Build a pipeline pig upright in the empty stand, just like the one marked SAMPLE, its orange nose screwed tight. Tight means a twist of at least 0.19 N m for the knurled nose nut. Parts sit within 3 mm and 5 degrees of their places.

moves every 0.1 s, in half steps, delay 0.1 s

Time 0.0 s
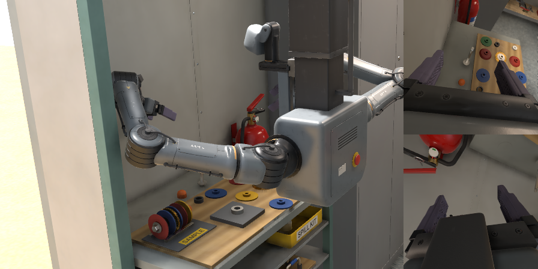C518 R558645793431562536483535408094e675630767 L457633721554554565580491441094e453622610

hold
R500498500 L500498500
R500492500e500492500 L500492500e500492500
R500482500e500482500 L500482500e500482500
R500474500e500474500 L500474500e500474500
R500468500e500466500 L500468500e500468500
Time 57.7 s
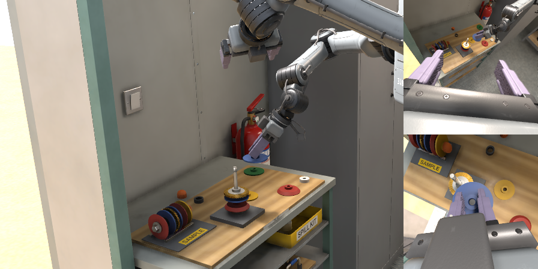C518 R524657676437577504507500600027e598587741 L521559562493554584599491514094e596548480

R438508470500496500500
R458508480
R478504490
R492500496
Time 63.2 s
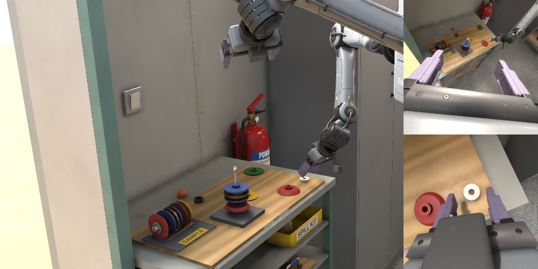C518 R581700733461577550579500561056e621581749 L521559562493554584599491514094e596548480

R489532512
R496520508
R499506503
hold
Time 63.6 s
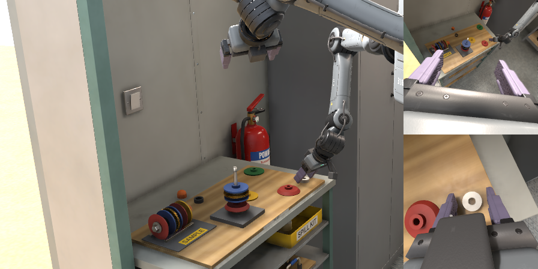C518 R579705736461577550579500561056e619584748 L521559562493554584599491514094e596548480

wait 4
R501500502
hold
hold
hold
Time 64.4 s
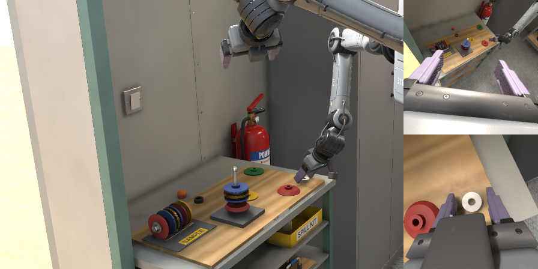C518 R579705736461577550579500561056e620584748 L521559562493554584599491514094e596548480

R500500500500500500460
R500500500500500500460
R500500500500500500460
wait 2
R500500500500500500460
R500500500500500500465
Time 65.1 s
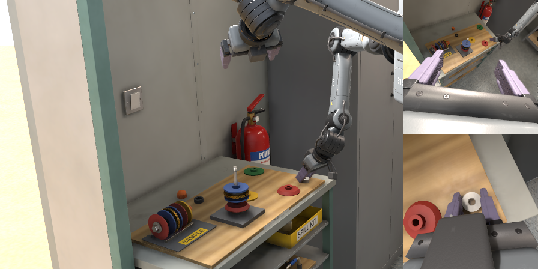C518 R579705736461577550579500561034e620584748 L521559562493554584599491514094e596548480

hold
R500488500500498500500
R500466500500496500500
R494442496500492500500
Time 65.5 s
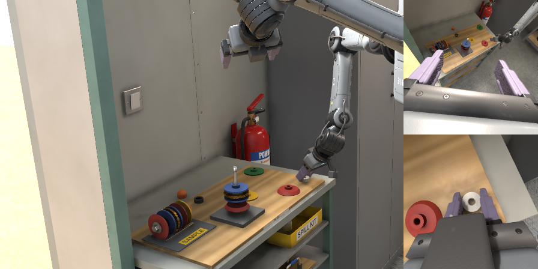C518 R579702736460577550578500563034e621581749 L521559562493554584599491514094e596548480

R488422489500488500500
R475414477500484500500
R457420459500478500500e527448504
R442434445500476500500
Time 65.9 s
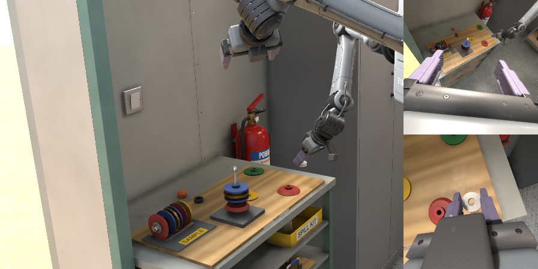C518 R573684731454577544569500572034e626568750 L521559562493554584599491514094e596548480

R433452436500476500500
R429462431500474500500
R428464427500474500500
R426464430500474500500
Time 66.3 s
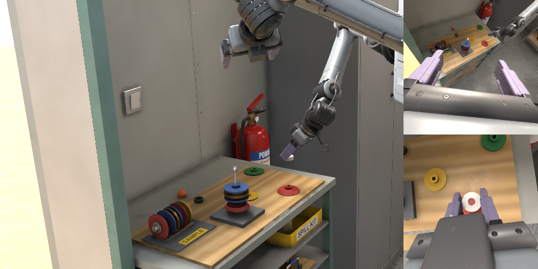C518 R558674716447577535554499584034e624569750 L521559562493554584599491514094e596548480

R426464428498476501500
R428466429500476500500
R428466429500474500500
R428466429500474500500
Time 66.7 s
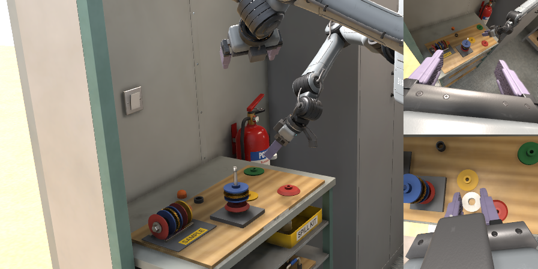C518 R541666699441577523536500593034e615577748 L521559562493554584599491514094e596548480

R428464429500476500500
R428466429500476500500
R429470426502474499500e434528471
R430480428502476499500
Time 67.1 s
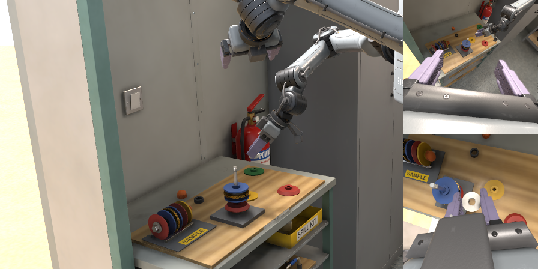C518 R525659683437577511518500598034e602585743 L521559562493554584599491514094e596548480

R432494434500480500500
R446504444498484501500
R461506458498488501500
R477506476500492500500
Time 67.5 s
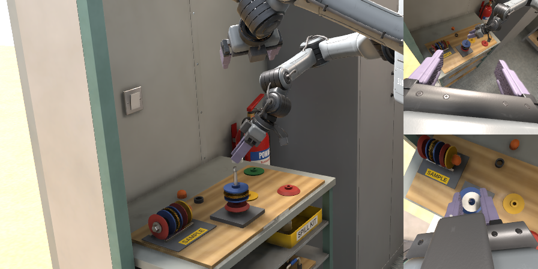C518 R513659671437577503505500600034e591590736 L521559562493554584599491514094e596548480

hold
hold
hold
hold
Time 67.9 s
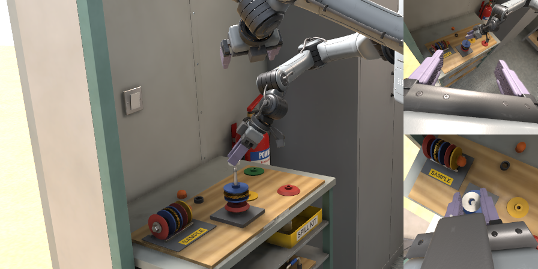C518 R512659670436577502503500600034e591591736 L521559562493554584599491514094e596548480

R501510502
R501518504
R503522503
R503522501
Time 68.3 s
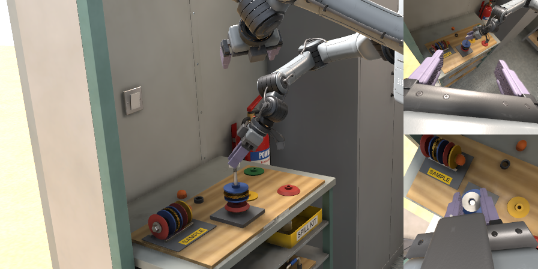C518 R512662670437577502504500600034e592592736 L521559562493554584599491514094e596548480

R500528500
R500536500
R500542500
R500546500
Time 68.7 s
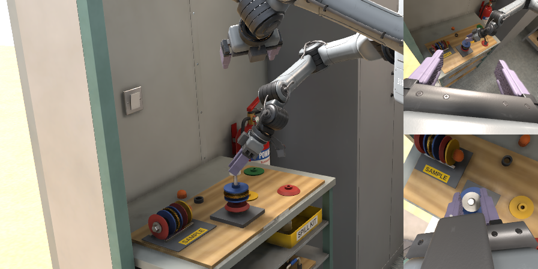C518 R512670670437577502504500600034e592594736 L521559562493554584599491514094e596548480

R500540500
R500528500
R500514500
hold
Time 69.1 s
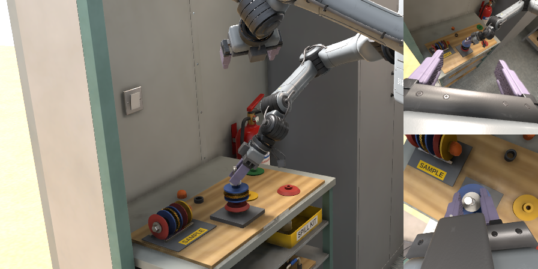C518 R512677670436577502503500600034e593597735 L521559562493554584599491514094e596548480

hold
R500500500
R500500500500500500514
hold
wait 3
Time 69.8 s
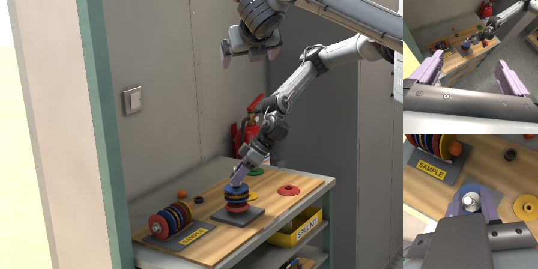C518 R512677670436577502504500600048e593597735 L521559562493554584599491514094e596548480

hold
R503498501
R519492500
R538486500
R558486510500504500500
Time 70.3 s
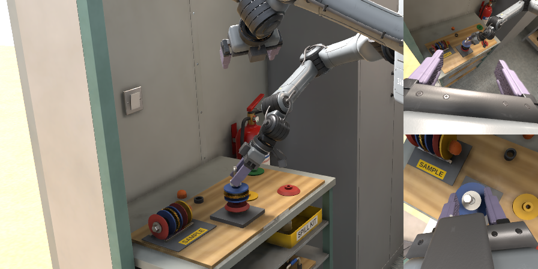C518 R515675670436577502504500600048e595596736 L521559562493554584599491514094e596548480

R571492523500510500500e533474525
R575510543500518500500
R569524557500522500500
R570534565500524500500
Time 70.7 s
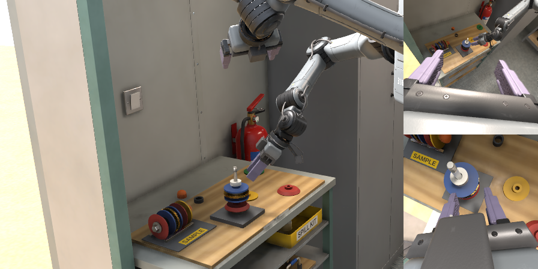C518 R530676677437577509513500599048e604590742 L521559562493554584599491514094e596548480

R569536568500526500500
R569538568500526500500
R569536568500526500500
R569536568500526500500
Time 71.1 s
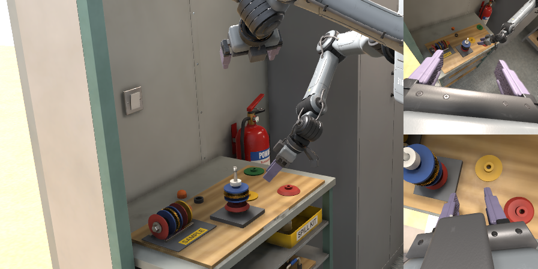C518 R546684692440577521533500595048e613587746 L521559562493554584599491514094e596548480

R566536567500526500500
R562532562500524500500
R556528555501522502500
R541522541501516502500
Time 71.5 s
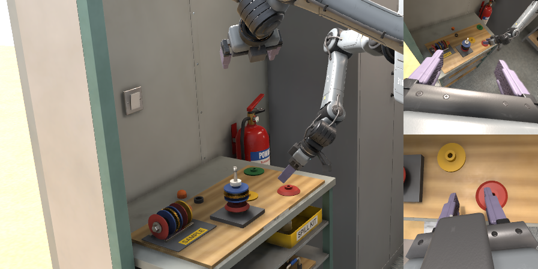C518 R560691706445578531550500587048e617586747 L521559562493554584599491514094e596548480

R528516527500512500500
R511508515
hold
hold
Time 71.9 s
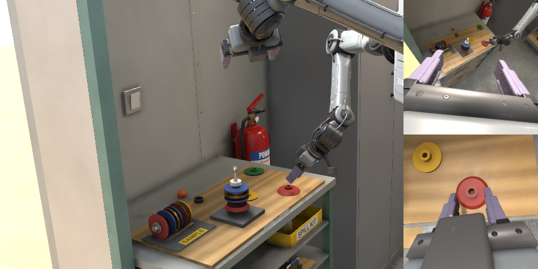C518 R566694712448577536556500583048e618586747 L521559562493554584599491514094e596548480

hold
hold
hold
R499500498
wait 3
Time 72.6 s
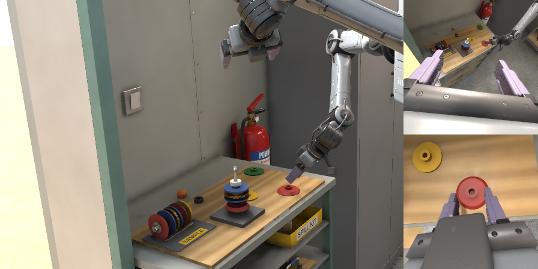C518 R565694711448577535556500583048e617586747 L521559562493554584599491514094e596548480

R486516509
R474532517
R476536516
R484532509
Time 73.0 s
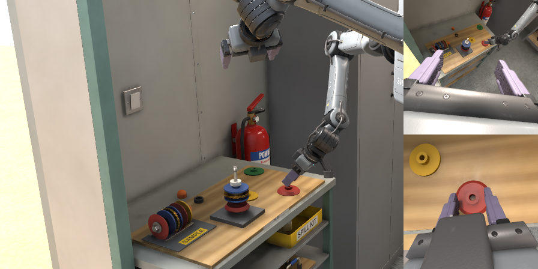C518 R561700714447577536556500583048e616589746 L521559562493554584599491514094e596548480

R493518504
hold
hold
R500500500
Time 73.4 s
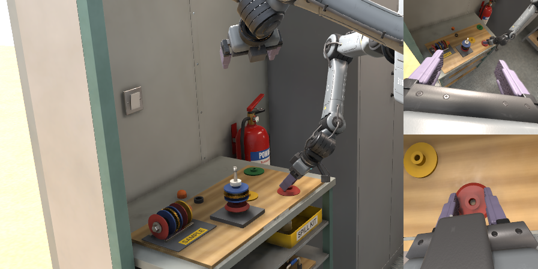C518 R560702715448577535556500583048e615590746 L521559562493554584599491514094e596548480

R500502500500500500460
R500500500500500500460
R500500500500500500460
hold
R500500500500500500466
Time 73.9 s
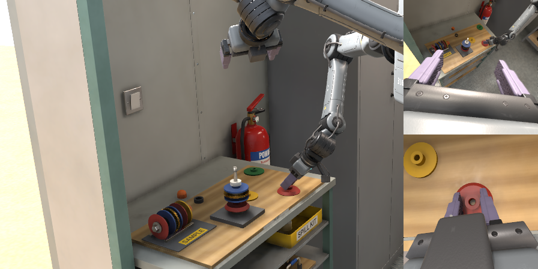C518 R560702715447577536556500583027e615590746 L521559562493554584599491514094e596548480

hold
R500496500
R500478500500498500500
R499454498500496500500
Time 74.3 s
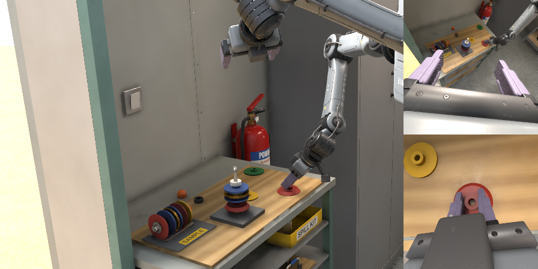C518 R560700715447577535556500583027e616589746 L521559562493554584599491514094e596548480

R494428494500492500500
R483412487500490500500
R470410474500486500500
R458414461500480500500
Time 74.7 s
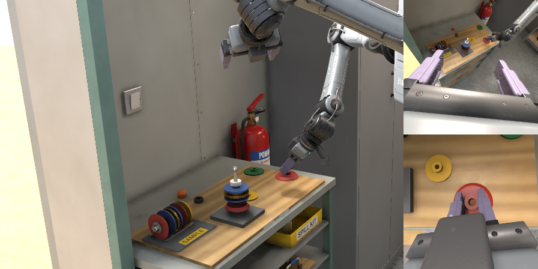C518 R557682711445577531549500587027e621576749 L521559562493554584599491514094e596548480

R446424450500476500500
R437434443500476500500
R433442438500476500500
R433444438500474500500
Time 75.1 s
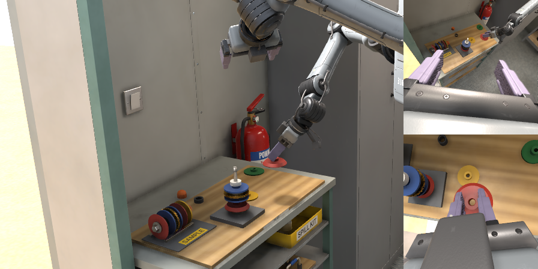C518 R543667699440577520532500595027e618574749 L521559562493554584599491514094e596548480

R433446438500474500500
R431450436502476499500
R428462433502478499500e429532475
R425474432500482500500
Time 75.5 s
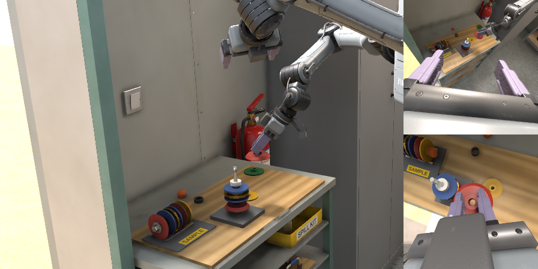C518 R528656684437577509513500599027e606581745 L521559562493554584599491514094e596548480

R426488434500486500500
R436502439500488500500
R451506453500492500500
R467506471500496500500
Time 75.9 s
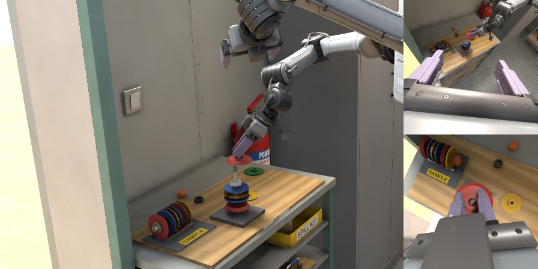C518 R514655672437577503504500600027e592588737 L521559562493554584599491514094e596548480

R485504486
hold
R500500500
R500500500
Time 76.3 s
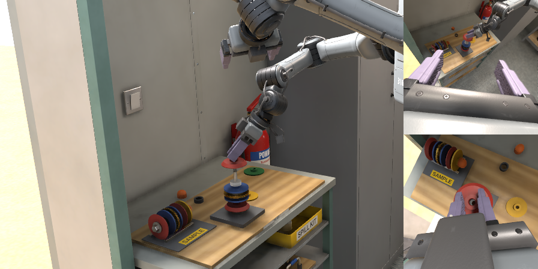C518 R512656670437577503504500600027e590590735 L521559562493554584599491514094e596548480

R500502500
R503510501
R503520503
R503524503
R501526502
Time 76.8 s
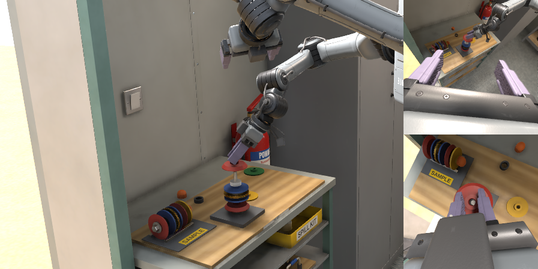C518 R512660670437577503504500600027e591591736 L521559562493554584599491514094e596548480

R500534500
R502544499
R500542500
R500532500
